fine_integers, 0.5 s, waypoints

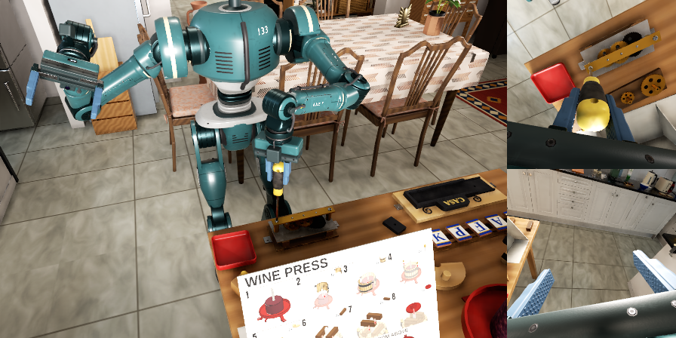R 401 -468 474, 90 -17 -41, 3 -90 43, 110. L 490 -10 238, 3 1 -100, 62 79 3, 33. Base. Camera 1154 -261 816, -76 21 -61, 28 96 -1
40144,-46782,47420,23433,3626,14437,11000,48973,-954,23813,10197,29495,306,3275,0,0,0

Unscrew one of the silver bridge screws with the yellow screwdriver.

40235,-46813,47381,23442,3627,14430,11000,48898,-865,23321,-6795,30608,174,0,-12,22,1
